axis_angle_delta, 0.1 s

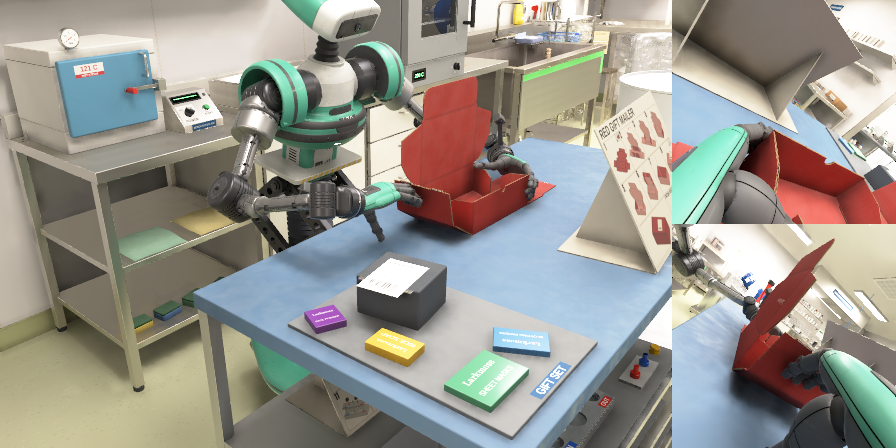R 503 -259 904, 10 58 -81, 14 80 58, 88, tips 15 -3 125, 21 99 126, 4 101 126, -12 101 122, -28 100 105. L 570 91 905, 8 -98 -19, -100 -9 1, 96, tips 43 24 114, 21 -119 117, 4 -113 122, -12 -116 117, -28 -107 101. Base. Camera 1266 -1239 1424, -64 66 -39, 73 68 -3

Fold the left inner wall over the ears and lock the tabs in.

right position: 0.4 2.0 0.5; rotation: 0.92 -0.06 0.39 5.1; gripper: 8.7; thumb: 0.0 0.0 -0.1; index: 0.0 -0.2 0.0; middle: 0.0 -0.4 0.0; ring: 0.0 -0.3 0.0; little: 0.0 -0.1 0.1
left position: -0.2 -0.7 -1.2; rotation: -0.01 -0.97 -0.26 2.3; thumb: -2.7 -0.1 0.4; index: 0.0 0.5 0.2; middle: 0.0 0.1 0.0; ring: 0.0 0.0 0.0; little: 0.0 0.0 0.0
base: 0.0 0.0 0.0
